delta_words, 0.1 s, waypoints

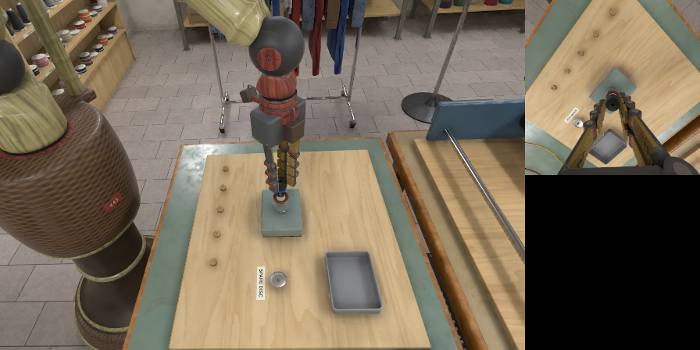R 9 486 471, 0 100 0, 72 0 69, 26. Camera 623, -4 71 71, 100 6 0

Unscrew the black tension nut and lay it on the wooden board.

R left 1 up 1 away 1 ccw 17 close 4
